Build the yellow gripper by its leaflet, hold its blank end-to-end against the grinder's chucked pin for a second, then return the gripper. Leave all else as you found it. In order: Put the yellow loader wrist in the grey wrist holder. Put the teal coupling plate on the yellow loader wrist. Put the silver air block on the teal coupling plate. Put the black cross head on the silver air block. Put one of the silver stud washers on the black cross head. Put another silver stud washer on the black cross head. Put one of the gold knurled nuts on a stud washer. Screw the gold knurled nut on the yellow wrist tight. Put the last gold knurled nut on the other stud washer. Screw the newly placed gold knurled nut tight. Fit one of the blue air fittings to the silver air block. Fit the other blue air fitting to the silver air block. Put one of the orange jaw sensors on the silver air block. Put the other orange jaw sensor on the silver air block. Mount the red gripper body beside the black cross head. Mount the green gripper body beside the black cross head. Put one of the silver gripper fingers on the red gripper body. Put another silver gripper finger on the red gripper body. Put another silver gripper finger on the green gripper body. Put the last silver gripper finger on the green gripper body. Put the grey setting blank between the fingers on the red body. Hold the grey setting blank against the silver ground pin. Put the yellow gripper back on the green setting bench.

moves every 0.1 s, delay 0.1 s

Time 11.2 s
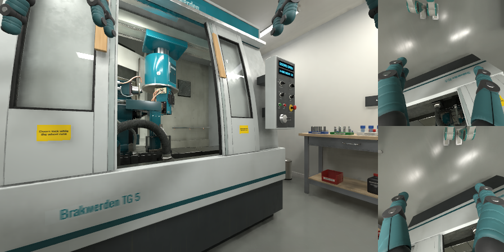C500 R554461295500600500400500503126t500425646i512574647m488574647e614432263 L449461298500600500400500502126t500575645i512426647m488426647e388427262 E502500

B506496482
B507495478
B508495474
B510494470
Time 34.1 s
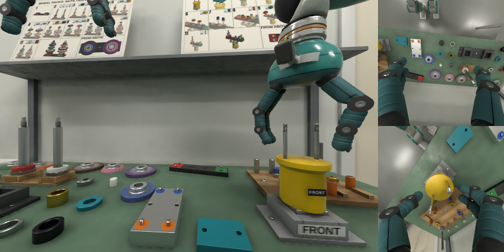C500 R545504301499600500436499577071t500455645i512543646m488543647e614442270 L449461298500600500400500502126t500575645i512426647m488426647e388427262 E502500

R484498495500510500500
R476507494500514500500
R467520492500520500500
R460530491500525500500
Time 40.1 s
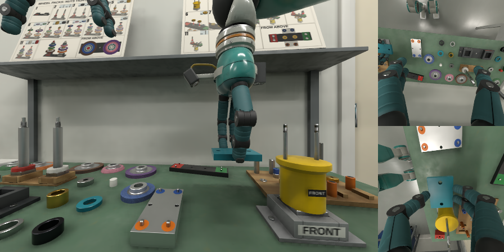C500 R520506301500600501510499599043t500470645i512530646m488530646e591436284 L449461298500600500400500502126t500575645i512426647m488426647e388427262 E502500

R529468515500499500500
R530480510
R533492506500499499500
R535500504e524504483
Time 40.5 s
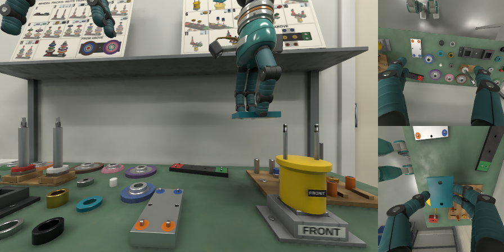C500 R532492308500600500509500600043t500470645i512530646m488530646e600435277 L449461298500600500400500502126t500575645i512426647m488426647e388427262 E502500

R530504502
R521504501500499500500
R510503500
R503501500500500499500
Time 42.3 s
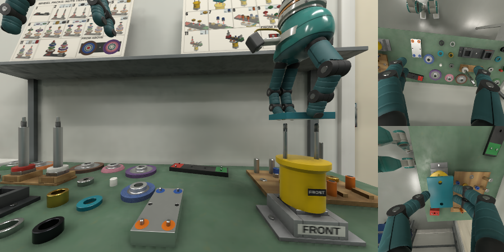C500 R546494301500600501507499600043t500470645i512530646m488530646e613437268 L449461298500600500400500502126t500575645i512426647m488426647e388427262 E502500

hold
hold
hold
R500501500
R500502500
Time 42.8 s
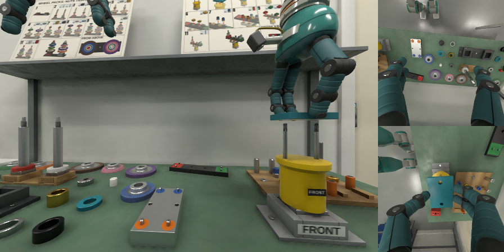C500 R546494300499600500508500600043t500470645i512530646m488530646e613437267 L449461298500600500400500502126t500575645i512426647m488426647e388427262 E502500

R500503500
R500504500
R500504500
R500505500
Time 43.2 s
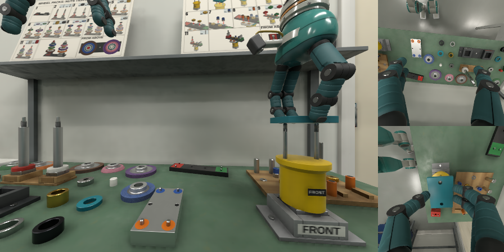C500 R546496300499600500508501600043t500470645i512530646m488530646e613438268 L449461298500600500400500502126t500575645i512426647m488426647e388427262 E502500

R500505500
R500505500
R500505500
R500506500
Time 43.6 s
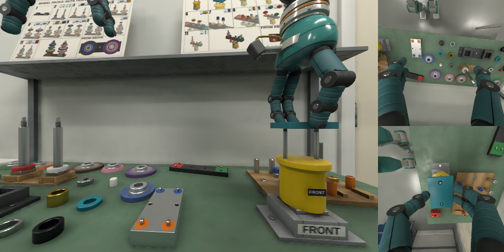C500 R546498300499600500508500600043t500470645i512530646m488530646e614439268 L449461298500600500400500502126t500575645i512426647m488426647e388427262 E502500

R500506500
R500505500
R500500500
hold
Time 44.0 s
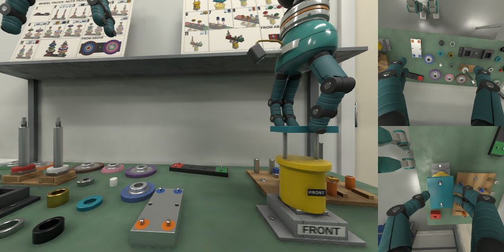C500 R546499300499600500508500600043t500470645i512530646m488530646e614439268 L449461298500600500400500502126t500575645i512426647m488426647e388427262 E502500

hold
R500500500
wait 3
R500501500
hold
R500503500
R500504500
R500506500
R500508500
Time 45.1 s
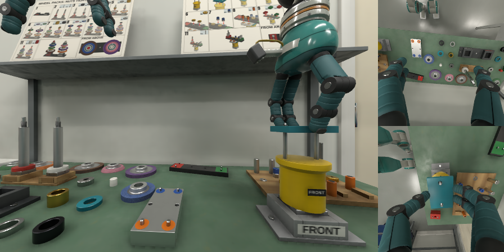C500 R546499300499600500508500600043t500470645i512530646m488530646e614439268 L449461298500600500400500502126t500575645i512426647m488426647e388427262 E502500

R500500500500500500500
hold
hold
hold
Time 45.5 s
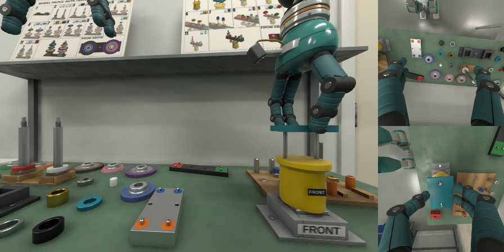C500 R546499300499600500508500600043t500470645i512530646m488530646e614439268 L449461298500600500400500502126t500575645i512426647m488426647e388427262 E502500

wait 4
R500501500
R500503500
R500505500
R500507500
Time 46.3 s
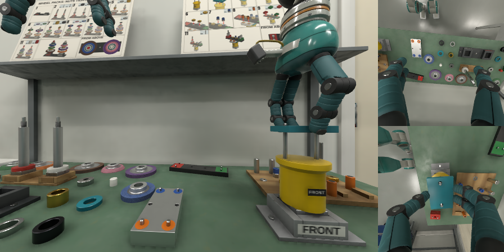C500 R546499300499600500508500600043t500470645i512530646m488530646e614439268 L449461298500600500400500502126t500575645i512426647m488426647e388427262 E502500

R501509500
R500500500
R500498500
hold
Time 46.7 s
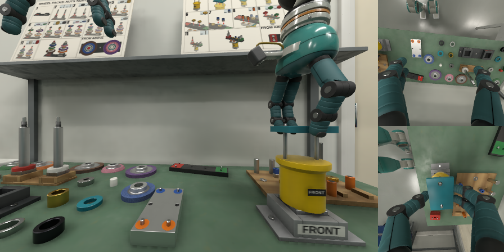C500 R546500300499600500508500600043t500470645i512530646m488530646e614440268 L449461298500600500400500502126t500575645i512426647m488426647e388427262 E502500

hold
hold
hold
R500498500
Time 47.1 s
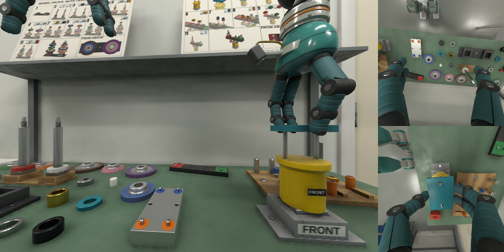C500 R546500300499600500508500600043t500470645i512530646m488530646e614440268 L449461298500600500400500502126t500575645i512426647m488426647e388427262 E502500

R500496500
R500493500
R500491500
R500488500
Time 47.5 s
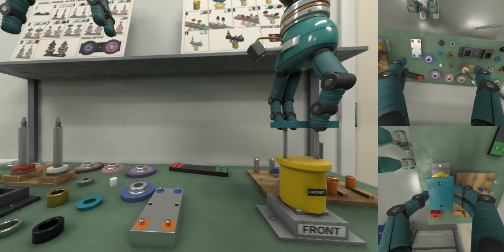C500 R546498300499600500508500600043t500470645i512530646m488530646e614439268 L449461298500600500400500502126t500575645i512426647m488426647e388427262 E502500

R500487501
R500491506500500499500
R500496511
R499499513500500499500
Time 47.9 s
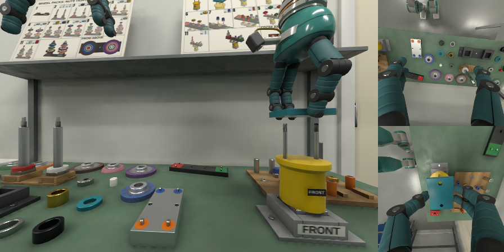C500 R546493302499600500508500600043t500470645i512530646m488530646e613438268 L449461298500600500400500502126t500575645i512426647m488426647e388427262 E502500

R499499513500500499500
R500499512
R500499510500500499500
R500500507
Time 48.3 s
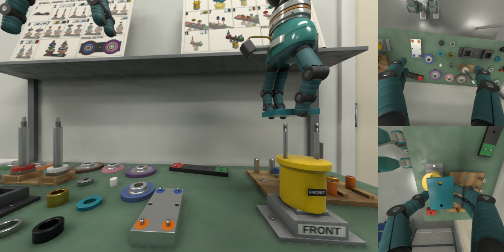C500 R546493307500600500508500600043t500470645i512530646m488530646e611438271 L449461298500600500400500502126t500575645i512426647m488426647e388427262 E502500

R499500505
hold
R500499501
hold
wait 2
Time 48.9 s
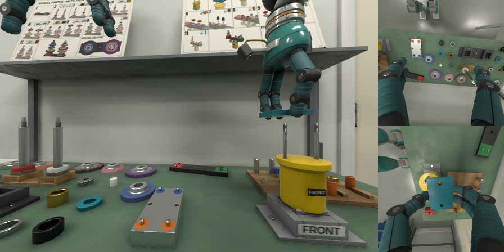C500 R546493309501600500508500600043t500470645i512530646m488530646e610438272 L449461298500600500400500502126t500575645i512426647m488426647e388427262 E502500

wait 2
R500500497
R500501495
R500502491501500501500
R501503487
R501504484501501502500e508498490
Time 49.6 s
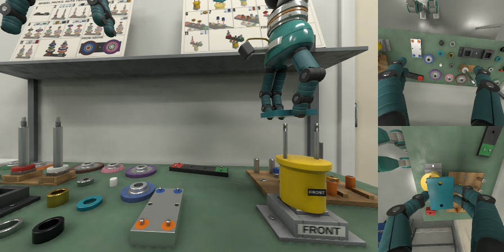C500 R546493307500600501508499600043t500470645i512530646m488530646e611438271 L449461298500600500400500502126t500575645i512426647m488426647e388427262 E502500

R501504485
R501502489500500501500
R500502493
hold
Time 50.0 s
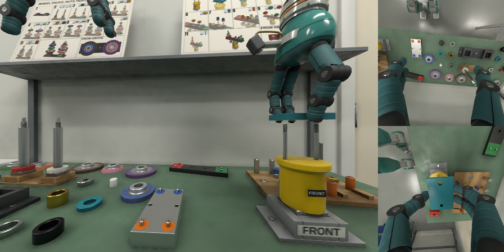C500 R546495301499600502508498600043t500470645i512530646m488530646e614438268 L449461298500600500400500502126t500575645i512426647m488426647e388427262 E502500

R500500499
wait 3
R500501500
R500502500
R500503500
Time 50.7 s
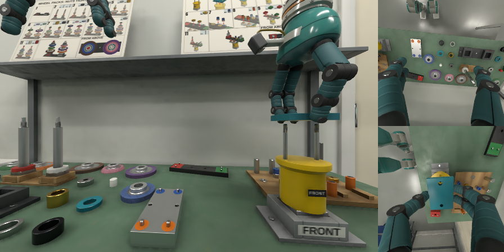C500 R546495300498600502508499600043t500470645i512530646m488530646e614438267 L449461298500600500400500502126t500575645i512426647m488426647e388427262 E502500

R500504500
R500504500
R500505500
R500505500
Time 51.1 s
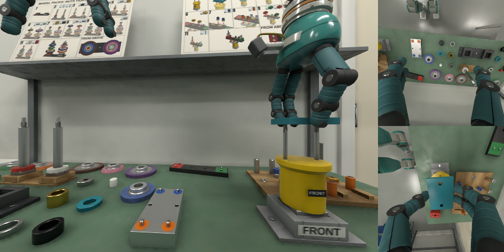C500 R546497300498600501508499600043t500470645i512530646m488530646e614439268 L449461298500600500400500502126t500575645i512426647m488426647e388427262 E502500

R500505500
R500505500
R500506500
R500506500
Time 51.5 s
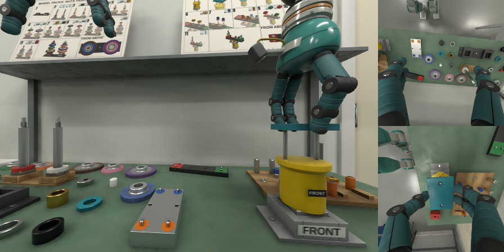C500 R546499300499600501508499600043t500470645i512530646m488530646e614440268 L449461298500600500400500502126t500575645i512426647m488426647e388427262 E502500

R500505500
R500505500
R500505500
R500505500
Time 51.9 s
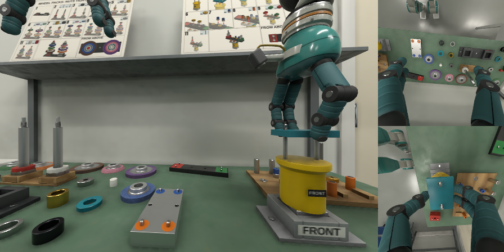C500 R546502300498600502508499600043t500470645i512530646m488530646e615441268 L449461298500600500400500502126t500575645i512426647m488426647e388427262 E502500

R500505500
R500505500
R500505500
R500506500
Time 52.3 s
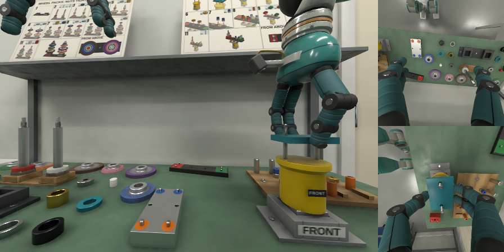C500 R546505300499600501508499600043t500470645i512530646m488530646e615442269 L449461298500600500400500502126t500575645i512426647m488426647e388427262 E502500

R500506500
R500505500
R500505500
R500505500
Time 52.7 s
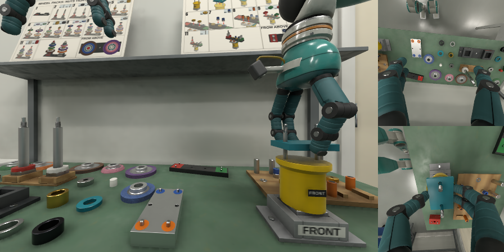C500 R546507300498600502508499600043t500470645i512530646m488530646e615443269 L449461298500600500400500502126t500575645i512426647m488426647e388427262 E502500

R500505500
R500506500
R500506500
R500505500
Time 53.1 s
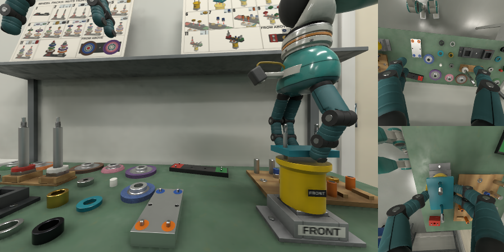C500 R546510300499600501508499600043t500470645i512530646m488530646e615444270 L449461298500600500400500502126t500575645i512426647m488426647e388427262 E502500

R500504500
R500504500
R500500500
hold
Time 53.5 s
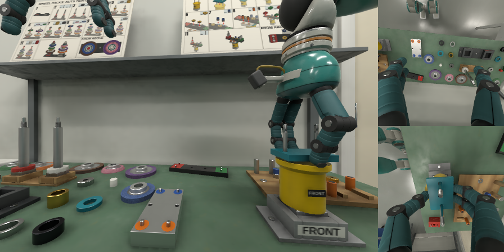C500 R546510300498600502508498600043t500469645i512530646m488530646e615444270 L449461298500600500400500502126t500575645i512426647m488426647e388427262 E502500

hold
hold
R500500500
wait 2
Rt500514496i500490498m500491499
R500501500
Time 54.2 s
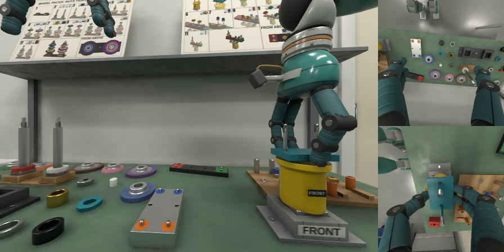C500 R546510300499600502508499600043t500470645i512530646m488530646e615444270 L449461298500600500400500502126t500575645i512426647m488426647e388427262 E502500

R500502500
R500503500
R500505500
R500506500
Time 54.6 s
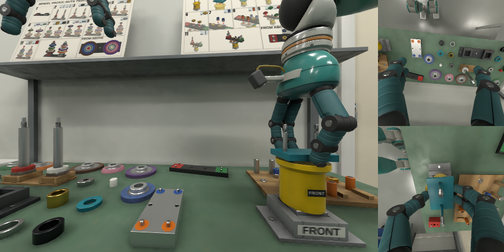C500 R546510300499600502508498600043t500470645i512530646m488530646e615444270 L449461298500600500400500502126t500575645i512426647m488426647e388427262 E502500

R500500500
hold
hold
hold
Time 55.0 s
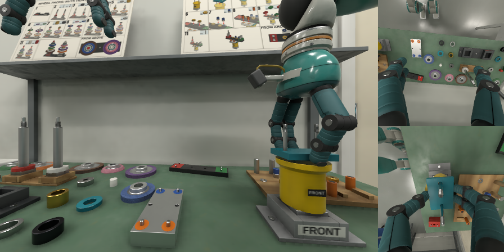C500 R546510300499600502508498600043t500470645i512530647m488530647e615444270 L449461298500600500400500502126t500575645i512426647m488426647e388427262 E502500

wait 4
R500502500
R500503500
R500504500
R500505500
R500506500
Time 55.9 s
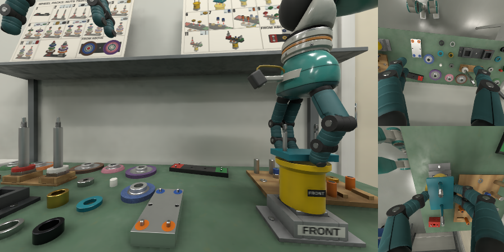C500 R546510300499600502508498600043t500470645i512530647m488530646e615444270 L449461298500600500400500502126t500575645i512426647m488426647e388427262 E502500

R500507500499500501500
R500500501500500500500
R500500500499500500500
hold
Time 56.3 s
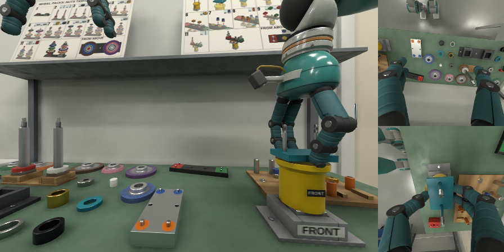C500 R546510300499600503508497600043t500469645i512530646m488530646e615444270 L449461298500600500400500502126t500575645i512426647m488426647e388427262 E502500

hold
hold
hold
R500499500
R500497500
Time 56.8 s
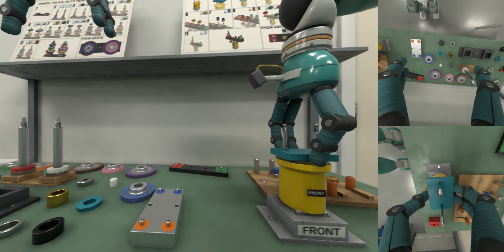C500 R546510300499600502508498600043t500470645i512530646m488530647e615444270 L449461298500600500400500502126t500575645i512426647m488426647e388427262 E502500

R500494500
R500490500
R500488500
R500486500
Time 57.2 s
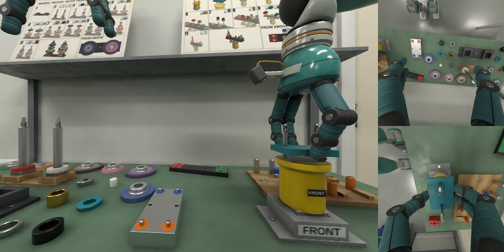C500 R546508300498600502508498600043t500470645i512530647m488530647e615444270 L449461298500600500400500502126t500575645i512426647m488426647e388427262 E502500

R500486500
R500486500
R500486500
R500486500
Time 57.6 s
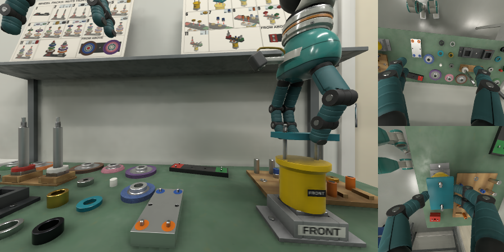C500 R546502300498600502508498600043t500470645i512530647m488530647e615442269 L449461298500600500400500502126t500575645i512426647m488426647e388427262 E502500

R500486500
R500487501
R499491506499500500500
R499495511
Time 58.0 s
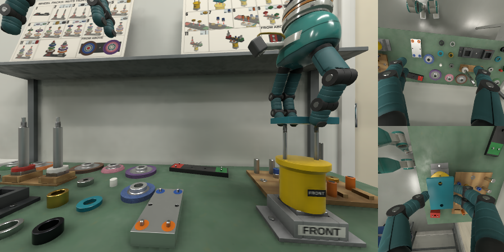C500 R546496300498600502508498600043t500470645i512530647m488530647e614440268 L449461298500600500400500502126t500575645i512426647m488426647e388427262 E502500

R499497513499500499500
R499497513499499499500
R500497512499499499500
R500497511e494495503
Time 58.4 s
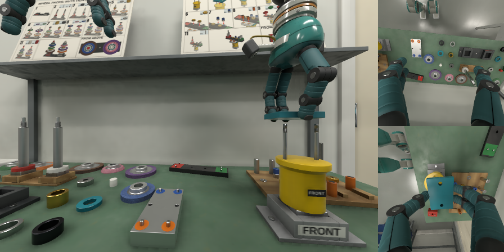C500 R546494305499600500508500600043t500470645i512530647m488530647e612440271 L449461298500600500400500502126t500575645i512426647m488426647e388427262 E502500

R499499508500500499500e495496503
R499499504
R500500502
hold
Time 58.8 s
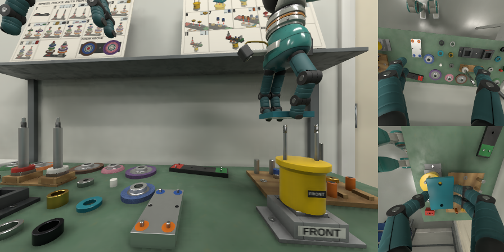C500 R545494308500600499507500600043t500470645i512530647m488530647e610439272 L449461298500600500400500502126t500575645i512426647m488426647e388427262 E502500

hold
hold
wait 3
R500500498
R500501495
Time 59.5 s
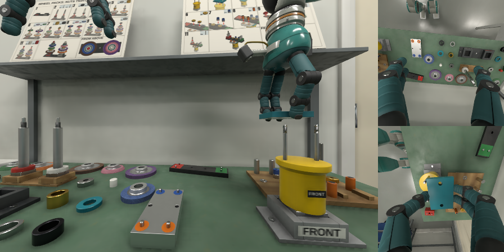C500 R545494309500600500507500600043t500470645i512530647m488530647e610439272 L449461298500600500400500502126t500575645i512426647m488426647e388427262 E502500

R500501490501500500500
R501502486
R501503485501501501500
R501503485501501501500
